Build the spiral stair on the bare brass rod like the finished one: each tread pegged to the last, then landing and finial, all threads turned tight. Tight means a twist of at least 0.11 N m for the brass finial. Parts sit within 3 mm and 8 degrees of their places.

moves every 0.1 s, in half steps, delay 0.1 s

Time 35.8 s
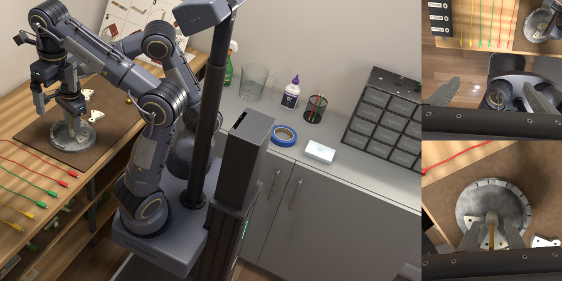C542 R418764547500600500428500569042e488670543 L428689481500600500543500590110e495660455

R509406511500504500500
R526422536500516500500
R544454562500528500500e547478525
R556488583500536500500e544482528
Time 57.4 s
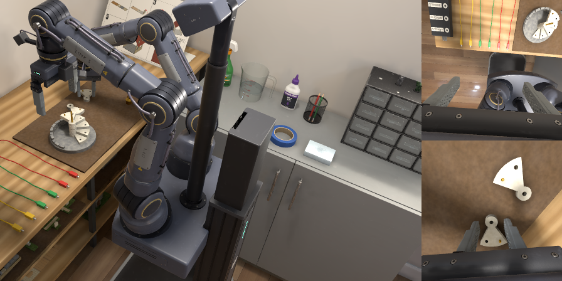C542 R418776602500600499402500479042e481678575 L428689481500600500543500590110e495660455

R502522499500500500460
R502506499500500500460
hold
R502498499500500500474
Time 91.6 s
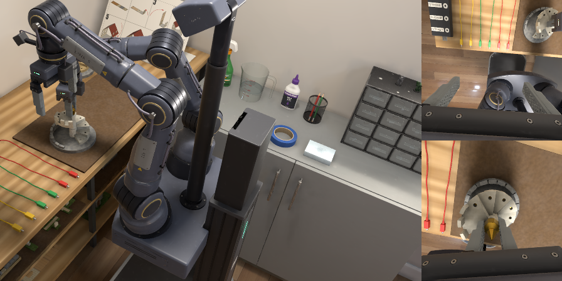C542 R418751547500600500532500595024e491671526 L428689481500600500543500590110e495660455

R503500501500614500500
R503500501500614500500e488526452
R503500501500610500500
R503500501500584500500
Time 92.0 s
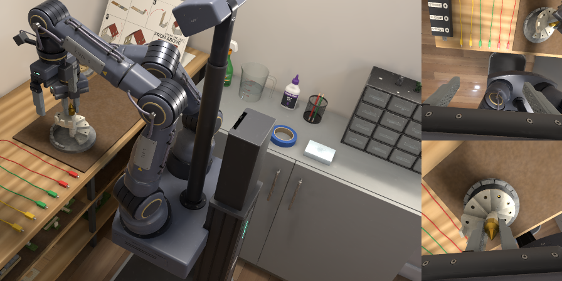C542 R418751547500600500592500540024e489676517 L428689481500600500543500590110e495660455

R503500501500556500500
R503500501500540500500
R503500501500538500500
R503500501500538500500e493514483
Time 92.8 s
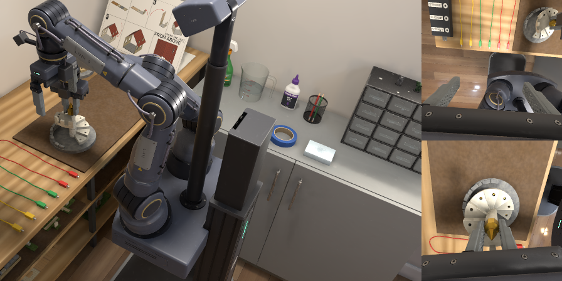C542 R418751547500600500591500458024e486682509 L428689481500600500543500590110e495660455

R501500502500574500500
R501500502500542500500
hold
hold
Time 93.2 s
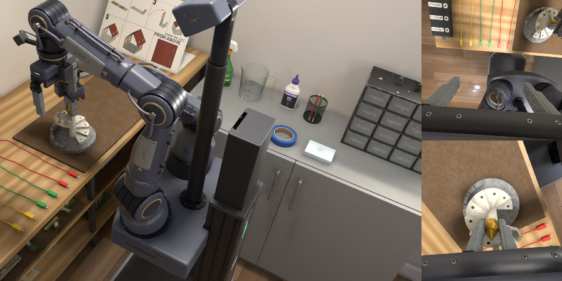C542 R418751547500600500564500423024e484686506 L428689481500600500543500590110e495660455

hold
R503498501500500500500
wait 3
R503498501500500500510
hold
hold
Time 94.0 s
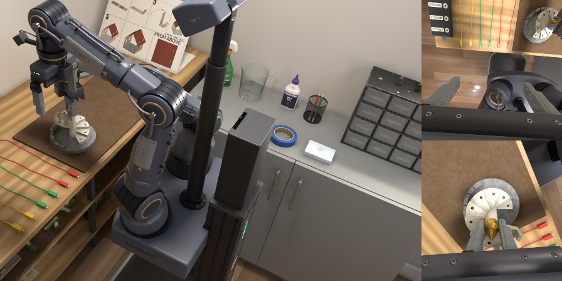C542 R418751547500600500563500423028e485686506 L428689481500600500543500590110e495660455

hold
R503500501500488500500
R503500501500462500500
R503500501500434500500
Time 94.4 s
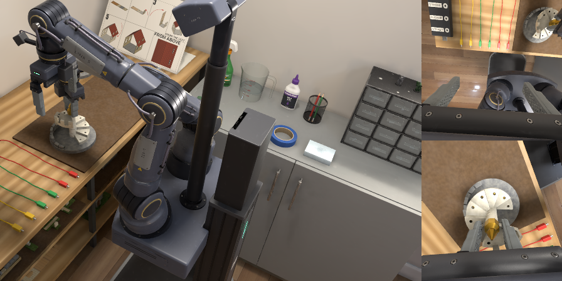C542 R418751547500600500572500431034e485685507 L428689481500600500543500590110e495660455

R503500501500408500500e511474526
R503500501498394501500
R503498501498388501500
R503496501500384500500e513472539
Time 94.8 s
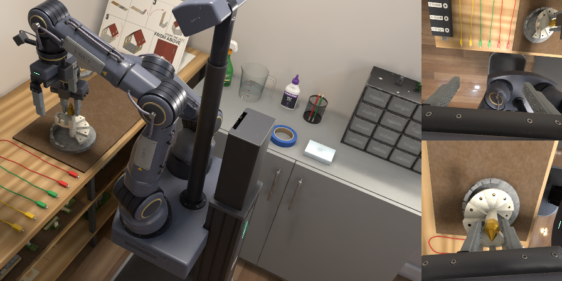C542 R418752547500600500600500497034e488678514 L428689481500600500543500590110e495660455

R502498499500386500500
R502498499500386500500
R503498501500386500500e511476542
R503498501500388500500
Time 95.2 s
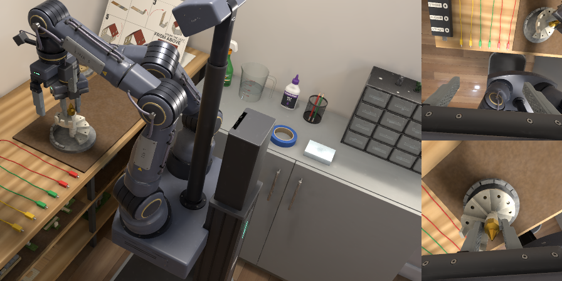C542 R418752547500600500570500571034e490673523 L428689481500600500543500590110e495660455

R503498501500386500500
R503498501498386501500e506484543
R503498501498386501500
R503498501500386500500
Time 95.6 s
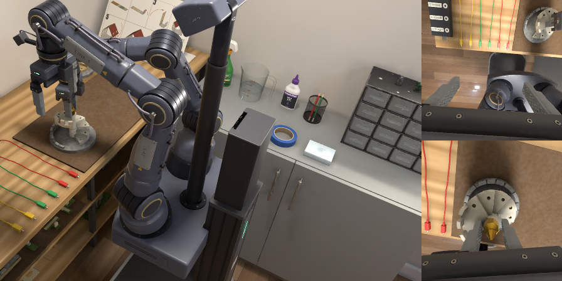C542 R418752547500600500494500600034e491670532 L428689481500600500543500590110e495660455

R502498499501386502500
R502498499501386502500e503492537
R503498501500384500500
R503498501500388500500
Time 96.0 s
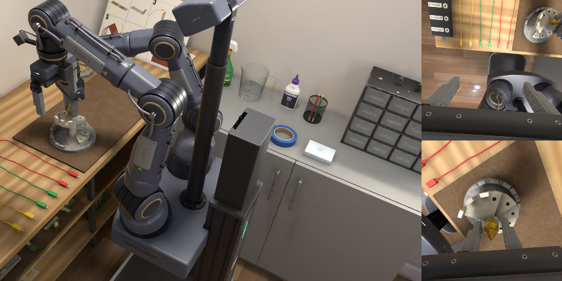C542 R418751547500600500422500562034e492668541 L428689481500600500543500590110e495660455

R503498501500388500500e500496535
R502498499500386500500
R502498499500386500500
R503498501500386500500
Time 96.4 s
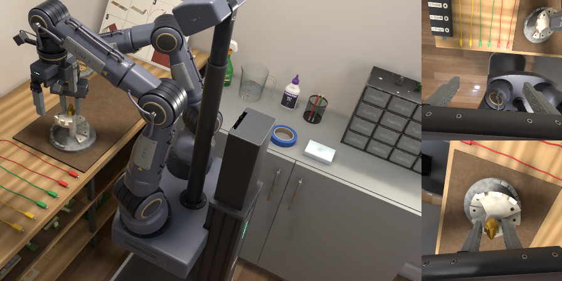C542 R418751547500600500401500484034e492667549 L428689481500600500543500590110e495660455

R503500501500386500500e498502529
R503498501500386500500
R502498499500388500500
R502498499498392501500
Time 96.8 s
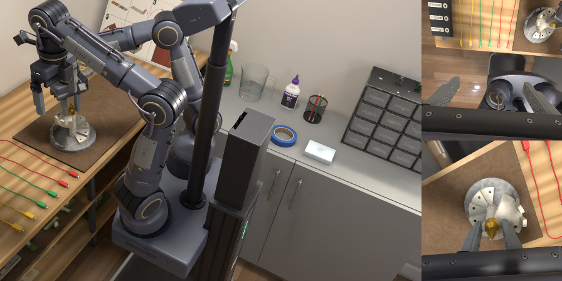C542 R418751547500600500445500417034e492668556 L428689481500600500543500590110e495660455

R503500501498410501500
R503500501500436500466e499502510
R502498499500468500500
R501498497500490500500
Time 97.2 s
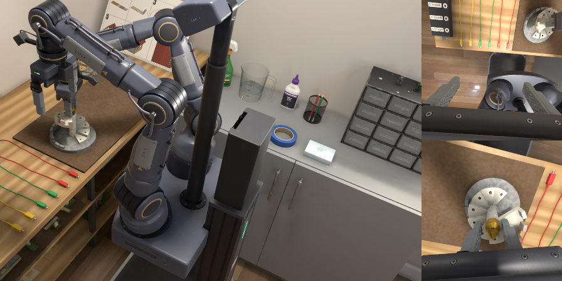C542 R418751547500600500490500400034e491668559 L428689481500600500543500590110e495660455

hold
hold
hold
R503500501500510500500
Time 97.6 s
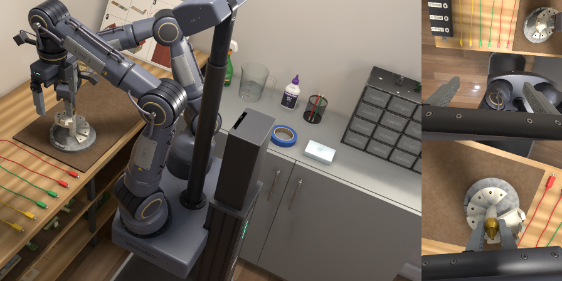C542 R418751547500600500491500400024e491668559 L428689481500600500543500590110e495660455

R503500501500536500500
R503500501500566500500
R503500501500592500500
R503500501500606500500e502496468
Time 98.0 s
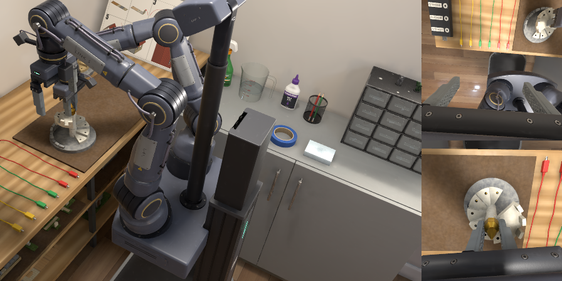C542 R418751547500600500449500414024e492668556 L428689481500600500543500590110e495660455

R503500501500612500500
R503500501500614500500
R503500501500614500500
R503500501500612500500e501500462
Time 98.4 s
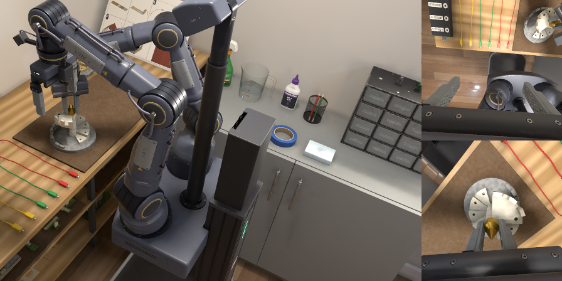C542 R418751547500600500403500477024e492667550 L428689481500600500543500590110e495660455

R503500501500616500500
R503500501500614500500
R502500499500614500500
R502500499500614500500e498506457
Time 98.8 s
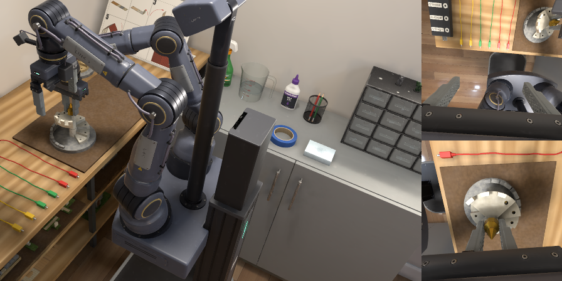C542 R418751547500600500418500557024e492667542 L428689481500600500543500590110e495660455

R500500500500614500500
R501500502500616500500
R501500502500614500500e494512455
R501500502500614500500
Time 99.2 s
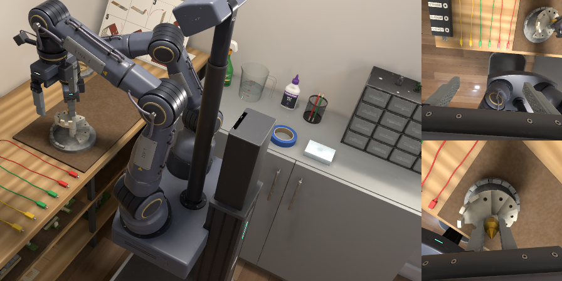C542 R418751547500600500487500599024e492669533 L428689481500600500543500590110e495660455

R501500502500614500500
R501500502500614500500
R501500502500616500500e490522452
R501500502500614500500
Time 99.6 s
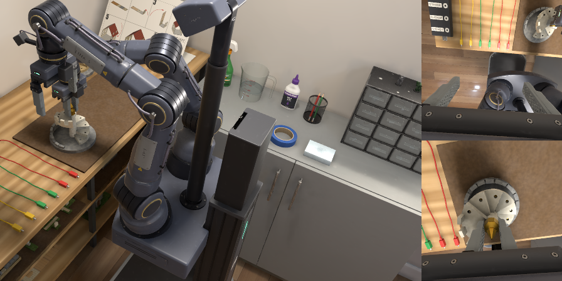C542 R418751546500600500564500576024e490673524 L428689481500600500543500590110e495660455

R501500502500616500500
R501500502500614500500e487526454
R501500502500614500500
R502500503500612500500
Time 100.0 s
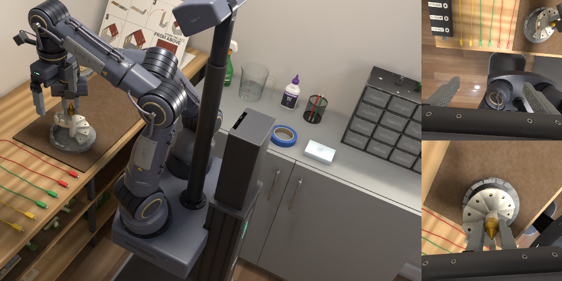C542 R418751546500600500600500502024e488678514 L428689481500600500543500590110e495660455

R502500503500614500500e486534460
R502500503500610500500
R504500502500590500500
R504500502500564500500
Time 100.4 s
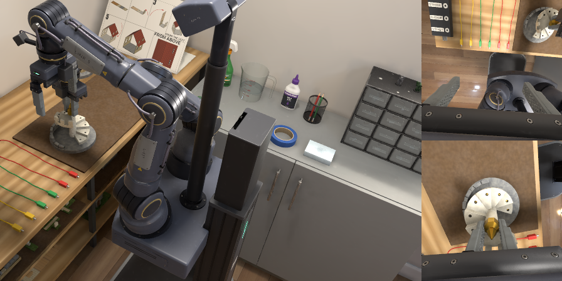C542 R418751546500600500575500434024e485684507 L428689481500600500543500590110e495660455

R504500502500534500500
hold
hold
R504500502500500500510
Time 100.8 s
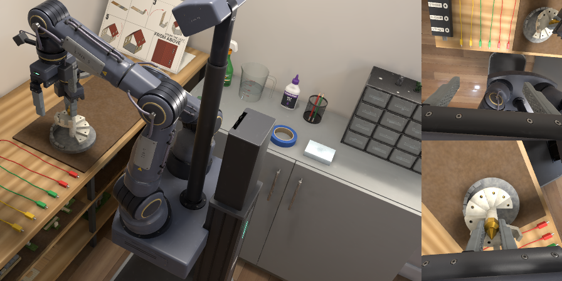C542 R418751546500600500563500423024e485685506 L428689481500600500543500590110e495660455

hold
hold
hold
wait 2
R502500499500498500500
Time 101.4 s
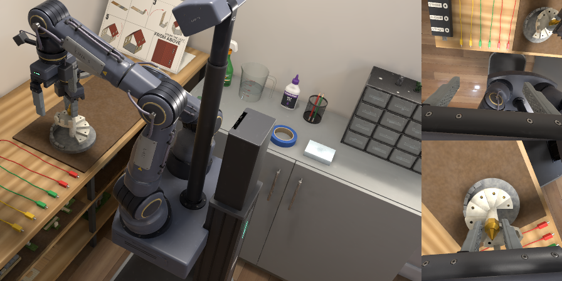C542 R418752547500600500564500423034e485685506 L428689481500600500543500590110e495660455

R502498499500476500500
R503498501500448500500e504490511
R504498502500420500500
R503500501500400500500
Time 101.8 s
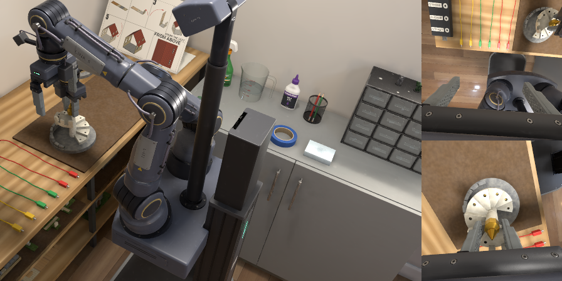C542 R418752547500600500585500448034e486683509 L428689481500600500543500590110e495660455

R503498501500388500500
R503498501500386500500e512470537
R503498501500386500500
R503498501500386500500
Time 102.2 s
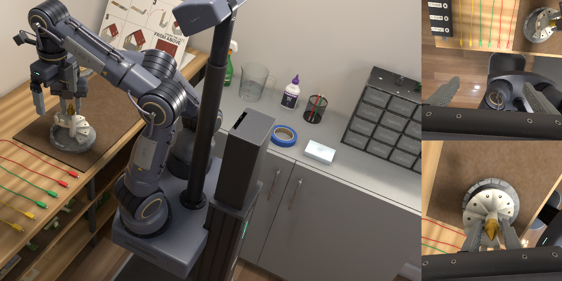C542 R418752547501600500596499527034e488676517 L428689481500600500543500590110e495660455

R503498501498386501500e511476542
R503498501498388501500
R502498499501386502500
R502498499501386502500
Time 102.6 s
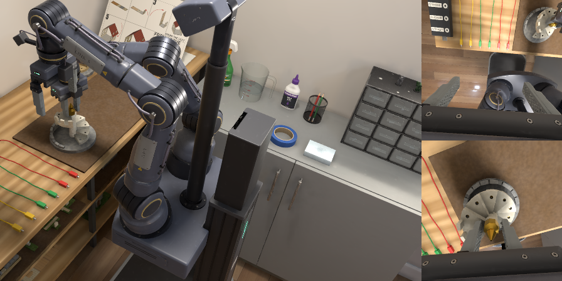C542 R418752547500600500545500589034e491671527 L428689481500600500543500590110e495660455

R503498501500384500500e505486541
R503498501500388500500
R502498499500386500500
R503500501500386500500
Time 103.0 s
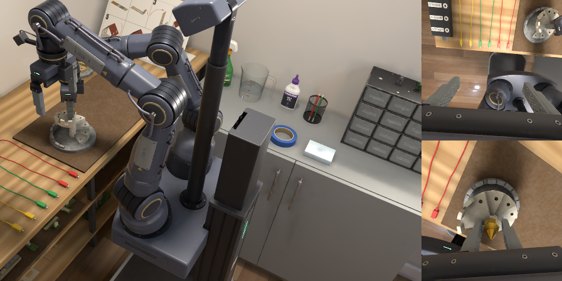C542 R418752547500600500464500593034e492669536 L428689481500600500543500590110e495660455

R503500501500386500500e501494537
R503498501500384500500
R502498499500386500500
R503498501500388500500
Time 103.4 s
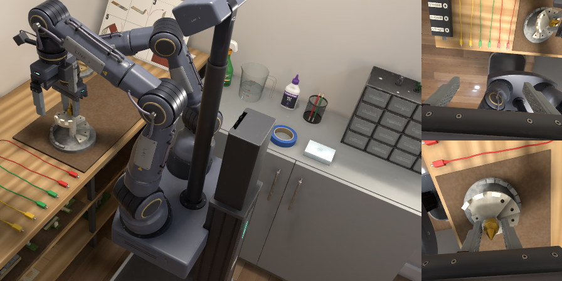C542 R418752547500600500406500535034e492667544 L428689481500600500543500590110e495660455

R503498501500388500500e500498532
R503498501500388500500
R502500499500384500500
R502500499498386501500e499502531
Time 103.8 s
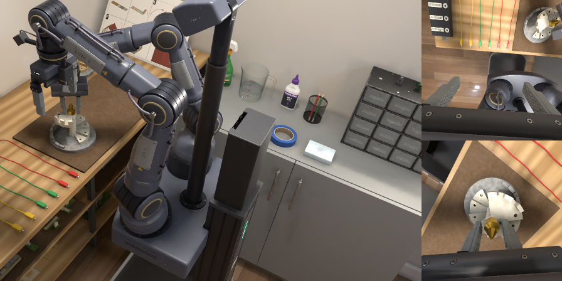C542 R418752547501600500411501454034e492667552 L428689481500600500543500590110e495660455

R502498499498388501500
R503498501500388500500
R503498501500398500500
R503498501500420500466
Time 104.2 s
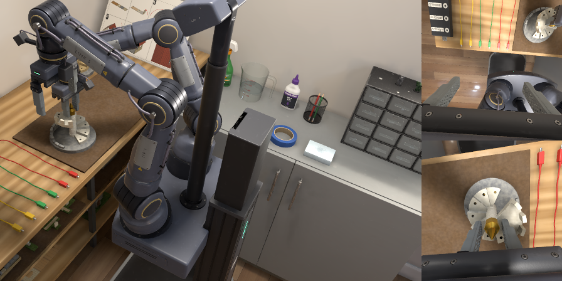C542 R418752547500600500470500405034e491668558 L428689481500600500543500590110e495660455

R502498499500452500500
hold
hold
R503500501
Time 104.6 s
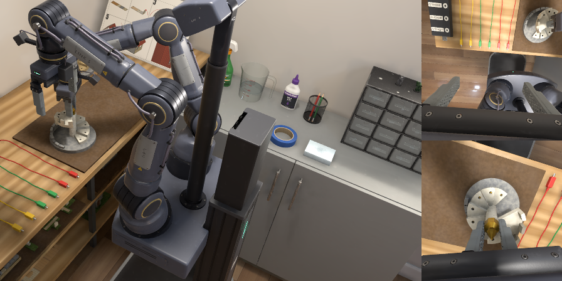C542 R418751547501600500491500400024e491668560 L428689481500600500543500590110e495660455

R503500501501524502500e503498489
R503500501501552502500
R503500501500580500500
R503500501500600500500e502496471
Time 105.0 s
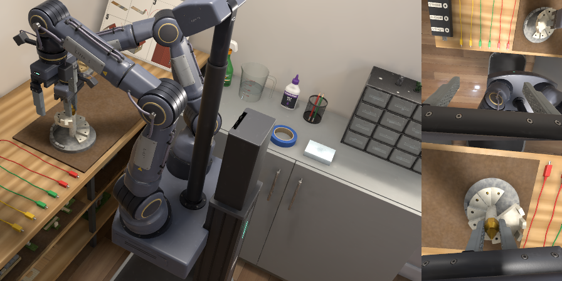C542 R418751547500600500458500409024e492668557 L428689481500600500543500590110e495660455

R503500501500610500500
R503500501500614500500
R503500501500614500500e502498464
R503500501500614500500
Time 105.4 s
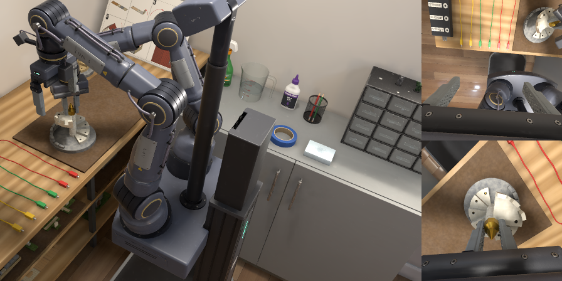C542 R418751547500600500405500468024e492667550 L428689481500600500543500590110e495660455

R503500501500614500500
R503500501500616500500
R503500501500612500500e499504459
R503500501500612500500
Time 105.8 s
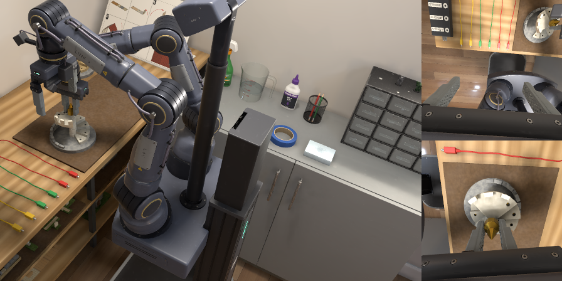C542 R418752547500600500413500549024e492667543 L428689481500600500543500590110e495660455

R503500501500614500500
R501500502502614499500
R501500502502614499500e494510455
R501500502500614500500
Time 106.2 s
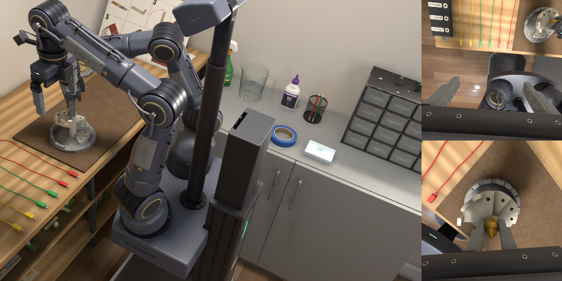C542 R418752547500600500477500597024e492669535 L428689481500600500543500590110e495660455

R501500502500616500500e494516450
R501500502500614500500
R501500502500616500500
R501500502500614500500
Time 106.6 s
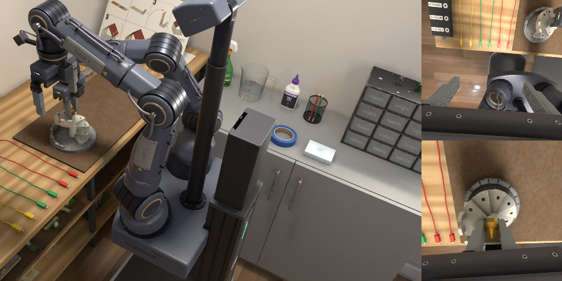C542 R418752547500600500557500582024e491672525 L428689481500600500543500590110e495660455

R501500502500612500500e489524453
R501502502500614500500
R501502502500614500500
R501502502500612500500e486530457
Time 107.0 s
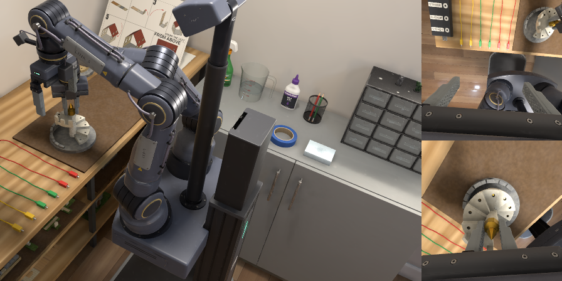C542 R418752547500600500599500514024e488677516 L428689481500600500543500590110e495660455

R501502502500616500500
R503502501500616500500
R504500502502600499500e485532467
R504500502500578500500
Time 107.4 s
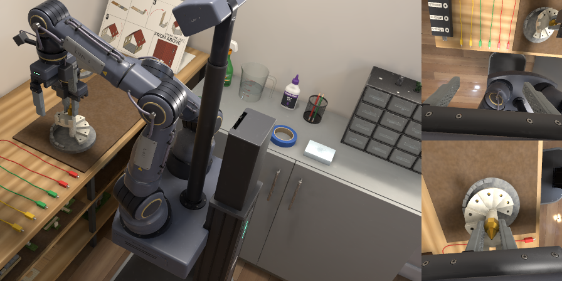C542 R418752547500600500579500438024e486683508 L428689481500600500543500590110e495660455

R503500501500548500500
hold
hold
R503500501500500500510
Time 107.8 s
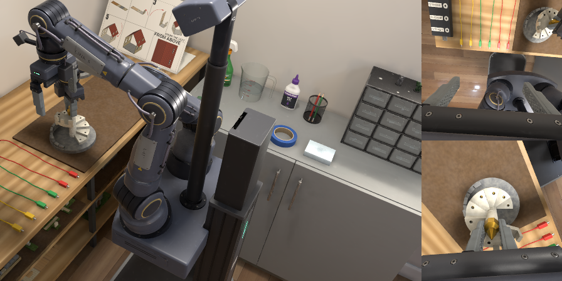C542 R418752547500600500564500423024e485685506 L428689481500600500543500590110e495660455

hold
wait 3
R503500501
R503500501500498500500
R503498501500478500500
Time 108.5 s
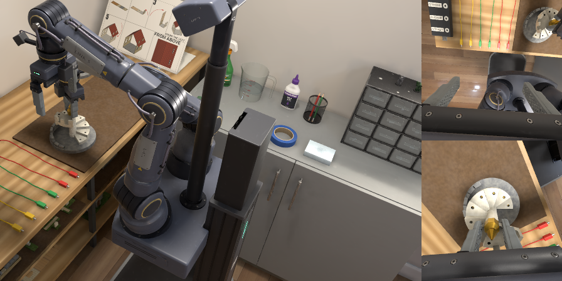C542 R418752547500600500564500423034e485685506 L428689481500600500543500590110e495660455

R503498501500450500500
R503498501500420500500e508480521
R503498501500400500500
R503498501500388500500
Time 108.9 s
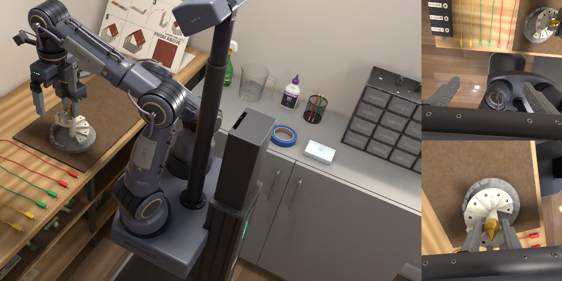C542 R418752547500600500590500456034e486681511 L428689481500600500543500590110e495660455

R503498501500384500500e513470539
R503498501500386500500
R503498501500386500500
R503498501500386500500e511476542
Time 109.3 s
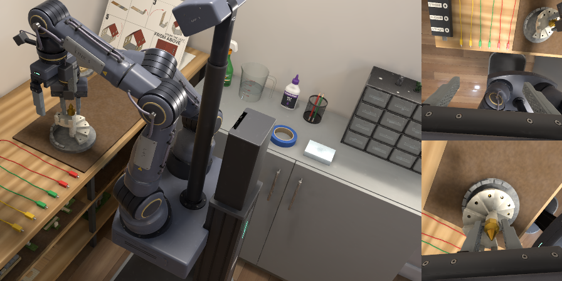C542 R418752547500600500593500537034e489675520 L428689481500600500543500590110e495660455

R503498501500386500500
R503498501500384500500
R502498499498388501500e506482543
R502498499498384501500
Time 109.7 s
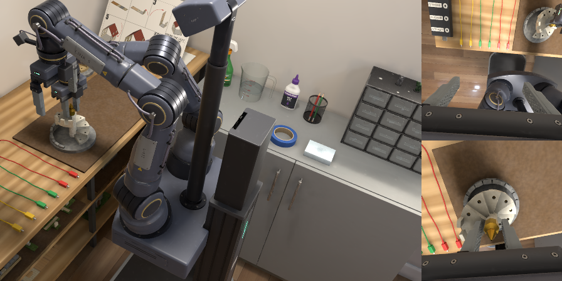C542 R418752547500600500535500594034e491671529 L428689481500600500543500590110e495660455

R503500501500388500500
R503498501500386500500e504490542
R503498501500386500500
R503498501500384500500
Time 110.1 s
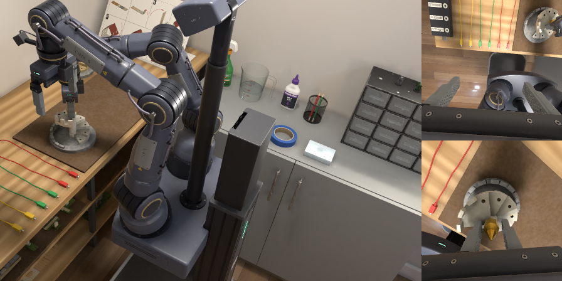C542 R418752547500600500455500589034e492668538 L428689481500600500543500590110e495660455

R503498501500384500500e502494538
R502498499500386500500
R502498499501386502500
R503500501498386501500e500498535
